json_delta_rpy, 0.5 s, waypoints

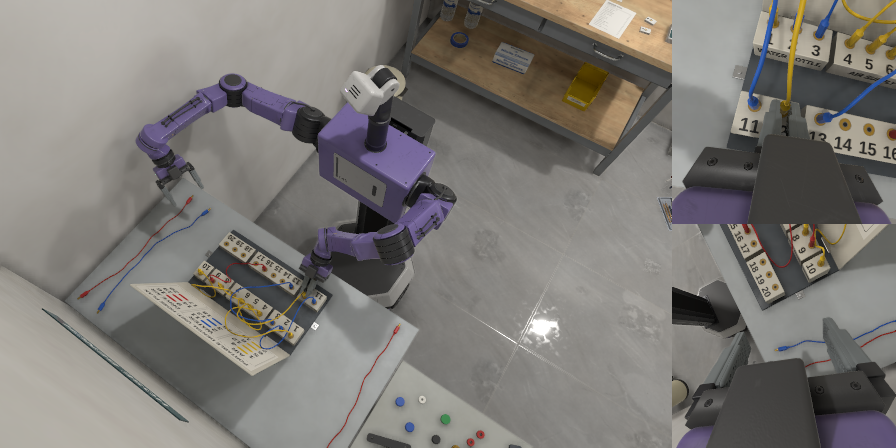R 474 -448 1091, 14 51 -85, 97 -26 0, 93. L 465 35 918, 69 6 -73, 9 -100 0, 11. Base. Camera 829 405 2477, -36 -25 -90, -59 81 1

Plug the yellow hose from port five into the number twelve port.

{"right": {"position": {"x": 1.2, "y": -0.2, "z": -1.1}, "rotation": {"roll": -0.2, "pitch": 0.0, "yaw": 0.2}}, "left": {"position": {"x": 0.4, "y": 2.8, "z": -16.0}, "rotation": {"roll": -0.4, "pitch": 1.6, "yaw": 0.0}, "grip": 0.00}}
